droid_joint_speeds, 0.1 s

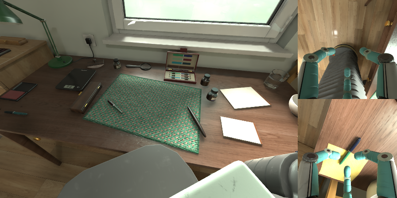R joints 102 136 -89 101 -141 126 132, 9 -675 802, 0 0 -100, 85 -53 0, 38, tips 0 -27 133, 23 13 133, -24 13 132. L joints 100 82 -80 126 -126 133 -4, 325 404 901, 0 0 -100, 100 0 0, 71, tips 0 44 147, 37 -22 147, -37 -22 147. Torso joints 214. Base. Head -23 46. Camera 95 -32 1251, 64 -27 -72, -39 -92 0

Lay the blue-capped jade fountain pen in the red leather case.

[0.00, -0.01, -0.02, -0.05, 0.02, 0.00, 0.00, 0.73, 0.000, 0.000, 0.000, 0.000, 0.000, 0.000, 0.000, 0.000, 0.000, 0.00, 0.00, 0.00, 0.00, 0.00, 0.00, 0.00, 0.50, 0.000, 0.000, 0.000, 0.000, 0.000, 0.000, 0.000, 0.000, 0.000, 0.000, 0.000, 0.000, 0.00, 0.00, 0.00]
